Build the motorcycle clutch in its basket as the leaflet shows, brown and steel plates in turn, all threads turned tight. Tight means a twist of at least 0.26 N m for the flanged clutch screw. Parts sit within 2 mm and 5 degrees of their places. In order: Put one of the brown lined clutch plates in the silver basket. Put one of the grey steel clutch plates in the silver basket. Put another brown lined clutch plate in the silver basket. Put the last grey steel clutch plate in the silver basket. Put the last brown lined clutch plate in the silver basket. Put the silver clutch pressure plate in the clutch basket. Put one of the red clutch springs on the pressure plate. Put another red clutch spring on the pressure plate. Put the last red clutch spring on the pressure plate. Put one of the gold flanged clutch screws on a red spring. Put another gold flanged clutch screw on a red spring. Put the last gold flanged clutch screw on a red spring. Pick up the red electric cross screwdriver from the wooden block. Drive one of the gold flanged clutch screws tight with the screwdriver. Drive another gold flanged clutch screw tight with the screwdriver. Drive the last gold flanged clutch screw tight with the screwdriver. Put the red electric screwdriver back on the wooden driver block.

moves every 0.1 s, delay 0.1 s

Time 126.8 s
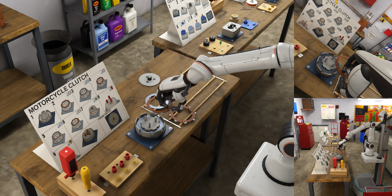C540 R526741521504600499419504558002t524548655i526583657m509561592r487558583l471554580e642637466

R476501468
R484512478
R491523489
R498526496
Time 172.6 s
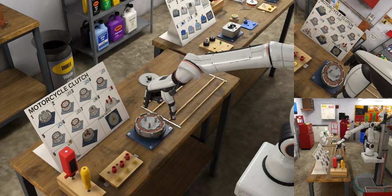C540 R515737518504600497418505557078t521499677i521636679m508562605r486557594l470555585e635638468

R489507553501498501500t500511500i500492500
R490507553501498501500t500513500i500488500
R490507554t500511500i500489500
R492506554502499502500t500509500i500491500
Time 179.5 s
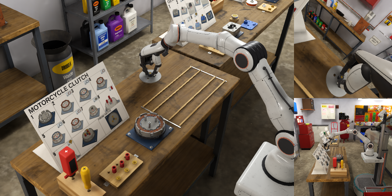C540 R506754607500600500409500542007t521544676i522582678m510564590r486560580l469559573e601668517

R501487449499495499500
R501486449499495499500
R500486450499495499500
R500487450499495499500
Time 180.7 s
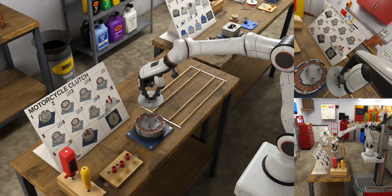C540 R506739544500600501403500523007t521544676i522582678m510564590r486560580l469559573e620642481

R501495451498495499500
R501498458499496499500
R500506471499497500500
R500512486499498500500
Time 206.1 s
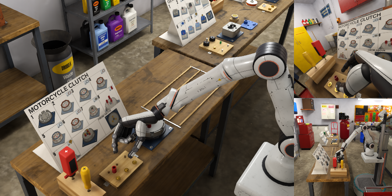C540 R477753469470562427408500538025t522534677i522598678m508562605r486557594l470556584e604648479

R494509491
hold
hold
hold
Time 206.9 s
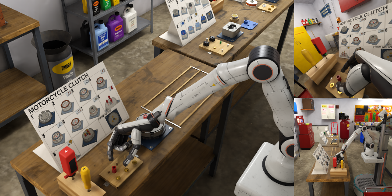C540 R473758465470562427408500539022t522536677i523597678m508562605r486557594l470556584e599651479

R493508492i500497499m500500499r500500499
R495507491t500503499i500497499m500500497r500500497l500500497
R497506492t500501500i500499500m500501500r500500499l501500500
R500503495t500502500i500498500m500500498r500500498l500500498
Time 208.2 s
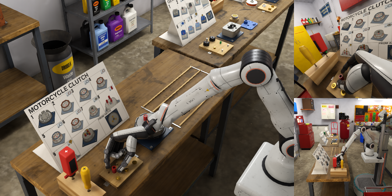C540 R470762461469561427408500539011t521544676i523591678m508561605r486557594l470555584e593654478

Rt500504500i501495500
Rm499500501
Rt500504500i501495500
Rt500504500i501495500
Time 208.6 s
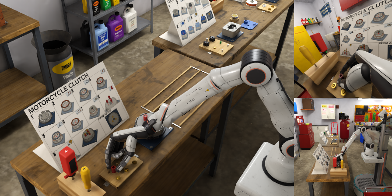C540 R470762461469561427408500539004t521548676i524586678m507561605r486557594l470555584e593654478

Rt500501500i500498500
Rt500502499i499497499m501501498r500500499l500500499
Rm501500496r500501496l501501497
R501499500t500505499i499496499m501500495r500500496
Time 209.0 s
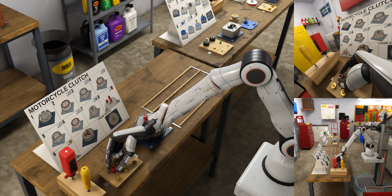C540 R470762461469561427408500539003t521549677i524584679m507562605r486557593l469556584e593654478

Rm501500496r500500496l501501497
Rm501500496r500501497l500500498
hold
hold
R502498500
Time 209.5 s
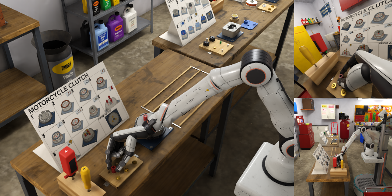C540 R470762461469561427408500539003t521549677i523584679m509562599r486558588l470556580e593654478

R501496500
R501493500
R502489501
R503482502
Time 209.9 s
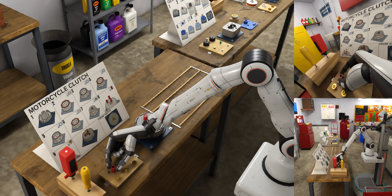C540 R469761460469561427408500539003t521549677i523584679m509562599r486558588l470556580e594653478

R505475506500501500500
R512474517501503500500
R521478528501505500500
R526482535500506500500
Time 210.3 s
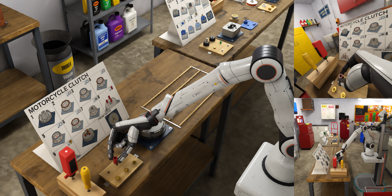C540 R473751466467562429409500542003t521549677i523584679m509562599r486558588l470556580e601649477

R527484538499506500500
R528485539500506500500
R529485540500506500500
R530486540500506499500
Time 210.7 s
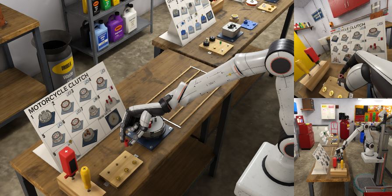C540 R484744483459562433414499551002t521549677i523584679m509562599r486558588l470556580e613644478

R530488539500507499500
R530489538500506500500
R531490539500506500500
R532492539500506499500
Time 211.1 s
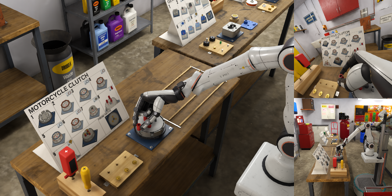C540 R496739500452562437420500560002t521549677i523584679m509562599r486558588l470556580e623641477

R533494537500505499500
R531497535500505499500
R528501531500504499500
R518508521500503500500
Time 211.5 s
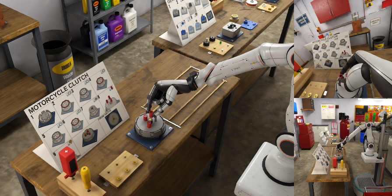C540 R508737515448562441425500566002t521549677i523584679m509562599r486558588l470556580e630639476

R509514510
R503512503
hold
hold
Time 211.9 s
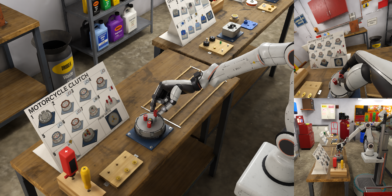C540 R513741521446562442427500568002t521549677i523584679m509562599r486558588l470556580e630640479

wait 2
R501502499501500500500
R502505499
R501507499
R500506500500500501500
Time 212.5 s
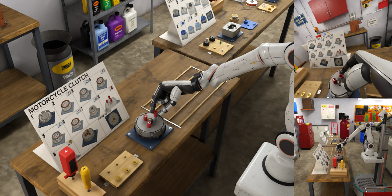C540 R513742521447562443427500568002t521549677i523584679m509562599r486558588l470556580e629640479

R500506500
R501508500
R501510500
R501512500
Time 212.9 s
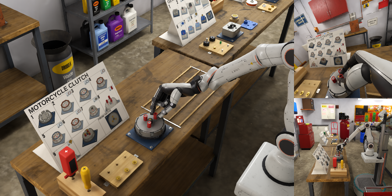C540 R513746521446562443427499568002t521549677i523584679m509562599r486558588l470556580e627640481

R501507500
hold
hold
R501500500t500503499i500497499r500500499l500500499
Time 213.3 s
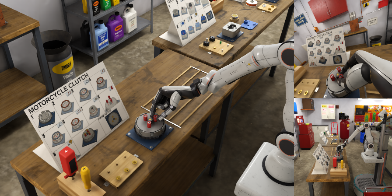C540 R513749521446562443427499568003t521549677i523584679m509562599r486558588l470556580e626641483

R501501500t500501500i500499500
Rt500499500i500501500r500500501l500500501
Rt500499500r500500501l500500501
Rt500498500i500502500
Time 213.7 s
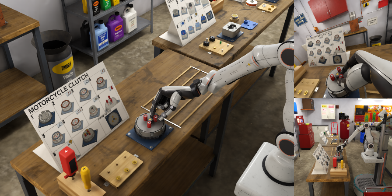C540 R513749521446562443427499568003t521548677i523584679m509562599r486558587l469556579e625641483

Rt500497500i499503500
Rt500495500i499506500m500500501r500500501
Rm500500503r500500503l501500502
Rt501498500i499503500
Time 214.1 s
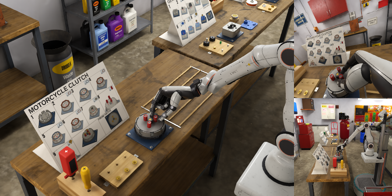C540 R513749521446562443427499568008t520545677i523587679m509562599r486558588l469556580e625641483

Rm500500503r500500503l501499503
Rm500500503r500499502l500500502
Rm500500503r500499502l500500502
Rm500500503
Rr500500501
hold
R501492500
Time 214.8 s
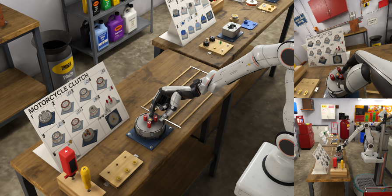C540 R513749521446562443427499568012t521543677i522591679m509562605r486557593l469556584e625641483

R501483500l501499500
R501478499
R501479499
R501487500
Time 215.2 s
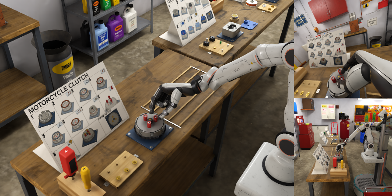C540 R513744521446562443427499568012t521543677i522591679m509562605r486557593l470555584e628640480

R501494500
hold
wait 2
Rt500497501i499504501
Rt499483503i498521503
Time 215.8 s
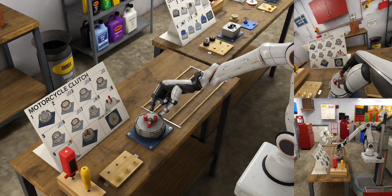C540 R513740521446562443427499568012t521543677i522591679m509562605r486557593l470555584e630639478

Rt500462502i499540501
Rt500452498i499547497
Rt501460496i501535495
Rt500476496i501519496
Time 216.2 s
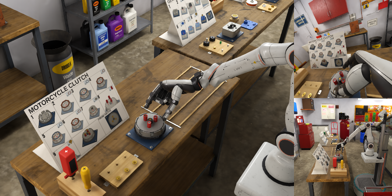C540 R513740521446562443427499568066t521508680i520629680m509562606r486557593l470555584e630639478

hold
Rt500497499
R500499500t500501500i500499500
R498494496501500499500t500506502i500494502
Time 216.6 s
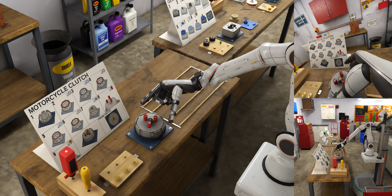C540 R513740521446562443427499568099t521484675i521648676m509562606r486557593l470555584e630639478

R495486491503499498500t500511502i500489502
R491487485505496497500t500516501i500485501
R488495481506493497500t500511500i500488500
R486500480506492497500t500508499i500491499
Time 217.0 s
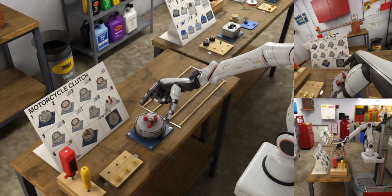C540 R511737517449566444425499566081t521496677i521636679m509562606r486557593l470555584e632639475

R486501480506491496500t500509500i500489500
R481502472509491495500t500512500i500488500
R475504461512491494500t500512500i500487500
R473506454514492493500t500510500i500488494
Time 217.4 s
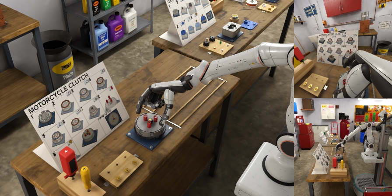C540 R504738507461575446417497555062t521509677i521621678m509562606r486557593l470555584e630639475

R474508453516493492500t500508498i500488486
R478507459514494494500t500509492i502488479
R483505466512495495500t500510485i502490485
R486505471510496496500t500507486i502490493
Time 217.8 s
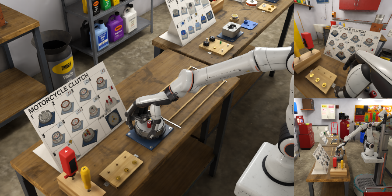C540 R493743488476588460411496545040t521521674i522604664m509562606r486557593l470555584e626639471

R487504472509497496500t500503491i500497499
R489506473509497496500t502506492i501495500
R489505474509496497500t503511494
R490506474509496496500t502511496
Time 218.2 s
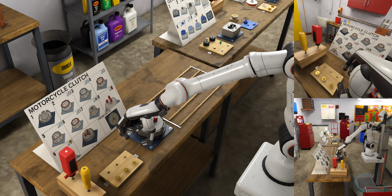C540 R488746477485595472408497539028t522530659i524596657m509562606r486557593l470555584e621640469

R490506474509497496500t500501500i501496498m500500499r499500499
R489506473510497496500t499495500i500499500m499500500r499500500
R489507472510497495500t500499499m499500500
R487512470510500495500t501503498i500498500m500501500
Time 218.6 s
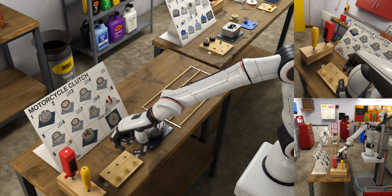C540 R483749466492599485406498534019t523536656i525591656m509562605r486557593l470555584e615642466

R485518469510503495500t501504499i499500500m501500500
R487520477507505497500t501504500
R492518487504505499500m500500501
R497511495i500501500
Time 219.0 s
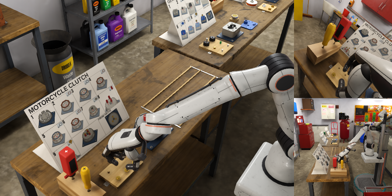C540 R477757454500600499407500537016t524539654i524592656m509562605r486557593l470555584e604647459

hold
R501499501
hold
hold
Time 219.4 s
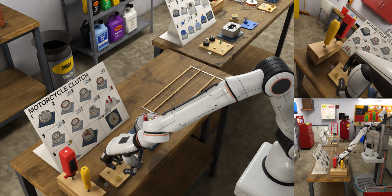C540 R476760453500600500408500539015t525541655i524593657m509562606r486557593l470555584e601648458

hold
R498507497
R494516494
R495520494
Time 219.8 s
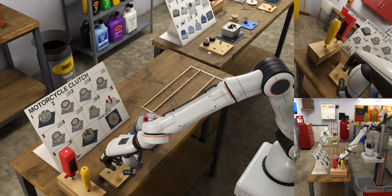C540 R475762452500600500408500539015t525541655i524593657m509562606r486557593l470555584e600649458

R498516497
R501508499
hold
hold
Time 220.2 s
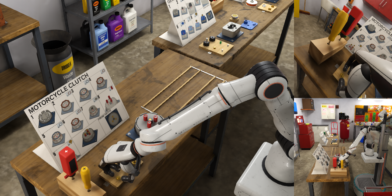C540 R474768451500600500408500539015t525541655i524593657m509562606r486557593l470555584e596651457

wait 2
Rt500504500i501495500
hold
Rt500504500i501495500
Rt500503500i500495500
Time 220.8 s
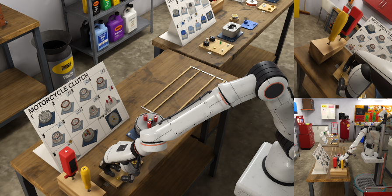C540 R474768450500600500408500539011t525544655i525589657m509562606r486557593l470555584e596651457

Ri500495500
Rt500502500i500495500
Rt500503500i501495500
Rt500504500i501495500
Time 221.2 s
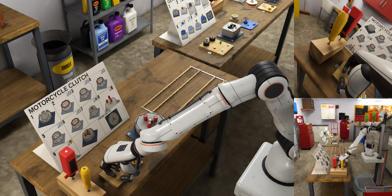C540 R474768451500600500408500539005t525547655i526584657m509562606r486557593l470555584e596651457

Rt500504500i501495500
Rt500500499i500499499
Rt500502498i500497498m500500497r500500498l500501498
Rm500499495r500500496l501500496
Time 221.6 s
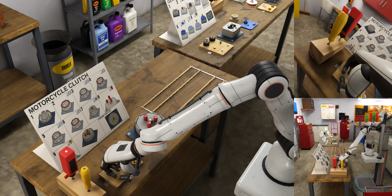C540 R474768451500600500408500539001t525549655i526580657m509562606r486557593l470555584e596651457

Rt500504499i500496499r500500496l501501496
Rm500500495r500500496l501501496
Rm500500495r500501496l501501496
hold
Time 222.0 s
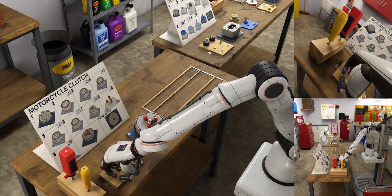C540 R474768451500600500408500539001t524548655i526580657m509561601r486557589l470556581e596651457

Ri501496498m500500496r500501497l500501497
R501499500
R501498500m500501497r500502498
R501495500
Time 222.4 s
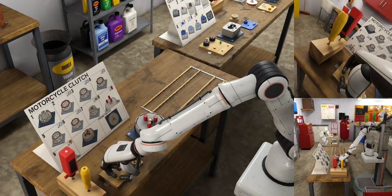C540 R474768451500600500408500539001t524549655i526580657m509562595r486558585l470558576e596651457

R501491500
R502484502
R503476505
R508471514
